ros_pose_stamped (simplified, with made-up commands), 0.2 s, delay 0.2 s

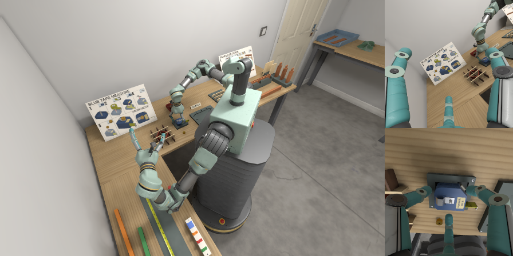R 465 -145 50, 0 0 -100, -83 -55 0, 75, tips 0 -45 147, 39 22 147, -39 23 146. L 340 320 373, 66 -75 -7, -75 -66 3, 142, tips 0 82 147, 71 -41 147, -71 -41 147. Base. Camera -97 663 979, 33 -60 -73, -89 -45 -3
right_pose: {position: {x: 0.4654, y: -0.1447, z: 0.0504}, orientation: {x: -0.882, y: 0.472, z: 0.001, w: 0.000}}
right_gripper: {position: 0.0745}
right_thumb: {thumb_x: 0.0000, thumb_y: -0.0450, thumb_z: 0.1467}
right_index: {index_x: 0.0394, index_y: 0.0224, index_z: 0.1466}
right_middle: {middle_x: -0.0393, middle_y: 0.0228, middle_z: 0.1464}
left_pose: {position: {x: 0.3405, y: 0.3203, z: 0.3725}, orientation: {x: 0.671, y: -0.290, z: 0.617, w: 0.291}}
left_gripper: {position: 0.1421}
left_thumb: {thumb_x: 0.0000, thumb_y: 0.0820, thumb_z: 0.1466}
left_index: {index_x: 0.0711, index_y: -0.0411, index_z: 0.1465}
left_middle: {middle_x: -0.0711, middle_y: -0.0410, middle_z: 0.1465}
base: {forward: 0.0000, left: 0.0000, turn_left: 0.000}

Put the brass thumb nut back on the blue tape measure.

right_pose: {position: {x: 0.4293, y: -0.1116, z: 0.0690}, orientation: {x: -0.945, y: 0.328, z: 0.001, w: -0.001}}
right_gripper: {position: 0.0749}
right_thumb: {thumb_x: 0.0000, thumb_y: -0.0453, thumb_z: 0.1467}
right_index: {index_x: 0.0399, index_y: 0.0234, index_z: 0.1467}
left_pose: {position: {x: 0.3403, y: 0.3203, z: 0.3726}, orientation: {x: 0.671, y: -0.290, z: 0.617, w: 0.290}}
base: {forward: 0.0000, left: 0.0001, turn_left: 0.000}
